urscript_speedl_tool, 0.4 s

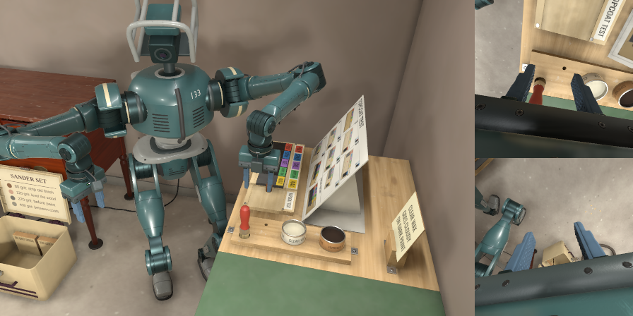R -405 732 815, -1 100 0, -52 0 -86, 60. L 66 705 899, 0 100 1, 97 0 -23, 56. Base. Camera 845, 0 56 83, 100 -1 0

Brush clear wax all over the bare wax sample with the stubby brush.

speedl(in_tool([0.000, 0.000, 0.000, 0.00, 0.00, 0.00]), a=5) # right
rq_move(115) # right
speedl(in_tool([-0.175, -0.024, -0.035, -0.01, -0.01, 0.00]), a=5) # left
rq_move(124) # left
set_base([0.000, 0.000, 0.000])
